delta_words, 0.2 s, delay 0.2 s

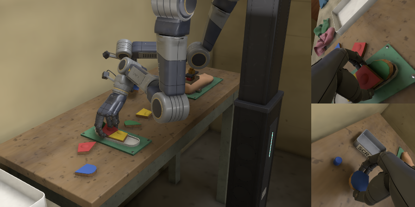R -107 593 1454, 0 100 0, 36 0 93, 42, tips 15 16 124, 24 74 125, 6 74 126, -10 41 58, -21 41 53. L -183 614 1092, 0 100 -1, 62 1 79, 52, tips 15 -12 124, 24 -80 126, 6 -79 125, -11 -43 56, -22 -42 51. Base. Camera 645, -1 42 91, 100 2 0

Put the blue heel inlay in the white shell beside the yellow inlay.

R down 1 close 15t501511498i499495499m500493499r500501498l499501497 L up 1 tipaway 0 close 15t501487499i500505500m500506499r500500500l501500500 B500500500
